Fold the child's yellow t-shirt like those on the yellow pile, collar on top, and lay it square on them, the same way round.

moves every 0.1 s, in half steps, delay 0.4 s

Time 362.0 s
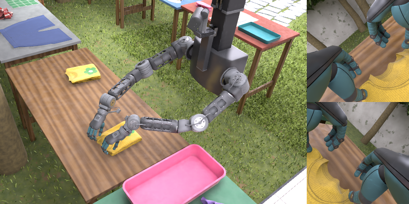C539 R438819553491598484454482413036t515522624i521571625m504572625r488572622e500764657 L458820531484598492589518542035t515479625i521428625m504428625r488428622e579775547

R497486498 L498484496498500503500
R499492497497500501500 L499492497
L500498500499500502500
L499500502
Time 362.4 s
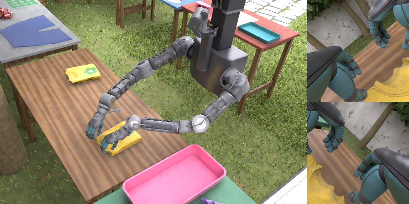C539 R436816551488597478455475414036t515522624i521571625m504572625r488572622e500764658 L457817530477597489588525541035t515479625i521428625m504428625r488428622e580775546

hold
hold
R502498501t500492500i500508500m500508500r500508500 L503496499
R501498503500502500500t500480500i500520500m500519500r500519500 L507490500499500502500
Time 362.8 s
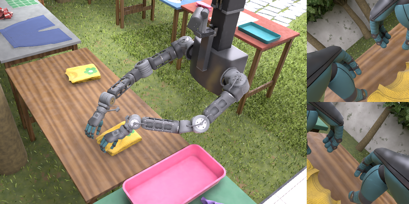C539 R435814551487596476455472415036t515522624i521571625m504572625r488572622e500764659 L456814529475596488587527541035t515479625i521428625m504428625r488428622e581775546

R501496506t500480500i500520500m500520500r500520500 L515480503499500504500
R503492507503504499500i500514500 L521470505497500508500e527508475
R503488509 L530458506496500509500
R505486511501506498500r500502500e487494523 L537450506493498510500
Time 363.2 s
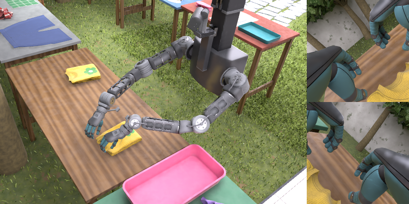C539 R435813551487596475455472415043t515518624i521575625m504576625r488576622e499764659 L456814529475596488587528541035t515479625i521428625m504428625r488428622e581775545

R507486515501508498500 L547438503494498513500
R510484517501508498500 L554432503493498514500
R513482516501508498500 L563430500491498516500
R518482517504508498500 L568432496491498516500
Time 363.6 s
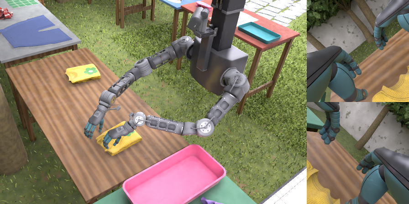C539 R436811552487596477453473416078t515501624i521593625m504593625r487593622e498764661 L461807530469594485585534540035t515479625i521428625m504428625r488428622e586777541

R518484520504510498500 L572438494493498517500
R519486518504510498500 L573444492493496517500e570504468
R521488519501510498500 L577450487491494516500
R524490519501508498500 L577452483490492515500
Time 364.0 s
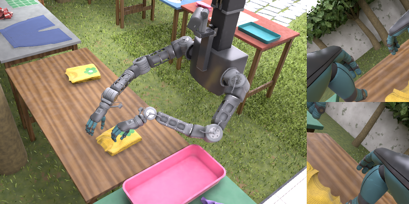C539 R438808556486597479448475419078t515500624i521593625m504593625r487594622e496763667 L472792529460589479580545540035t515479625i521428625m504428625r488428622e597780534

R525492520502508497500 L584454477490490515500
R525494520504510498500 L587458472490490515500
R526496518504512498500 L590462467490490515500
R529500518504516498500 L591464466490490515500e594480480
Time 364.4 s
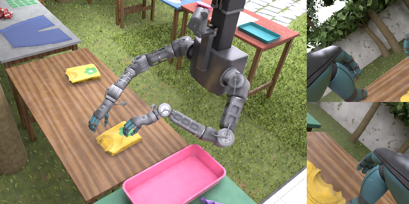C539 R442805559486597481442477422078t515500624i521593625m504593625r487594622e494764673 L485782527451583474573555539035t515479625i521428625m504428625r488428622e612782528

R533500515503520495500 L593470464490490515500
R538502512505524493500e502502501 L594474463491490513500
R545502509505526493500 L594482463493488514500
R549500507503528495500 L593486464491488513500
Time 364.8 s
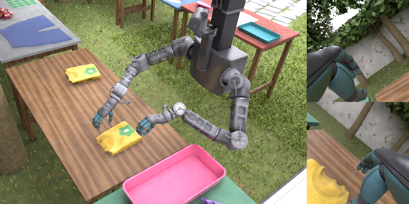C539 R447804564486598484435479427078t515500624i521593625m504593625r487594622e493765677 L505771520444574463563567539035t515479625i521428625m504428625r488428622e629781523

R555504504503528495500 L591490466493486510500
R558504501503526495500 L591490466494486505500
R557506498505524496500 L585492464494486505500
R556506497505522496500 L580496465494486505500e566354492
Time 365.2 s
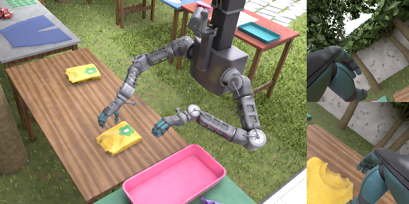C539 R456804566488599489423483439078t515500624i521593625m504593625r487594622e494766678 L524766512439565454552576539035t515479625i521428625m504428625r488428622e650775520

R550506498503520495500 L570498473497488505500
R544506499503518495500 L559498478498490503500e509316497
R536506498502514497500 L548498480498492503500e497362508
R530504499502512497500 L541498482498492503500e503408514
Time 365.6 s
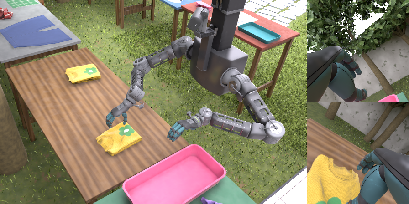C539 R467805567489599494412487454078t515500624i521593625m504593625r487594622e496769674 L542764505441560446544580540035t515479625i521428625m504428625r488428622e670759520

R522502500501508498500 L531498487499494502500e501446513
R514502500501504498500 L521500490e500470510
L511500495500498500500e504486505
Le499496502
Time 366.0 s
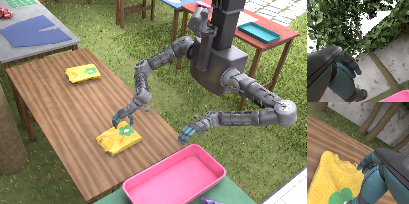C539 R476806566491600496407490464078t515500624i521593625m504593625r487594622e498771669 L554763500442556441539583540035t515479625i521428625m504428625r488428622e674724519

hold
hold
R500504500
R500510500500502500500
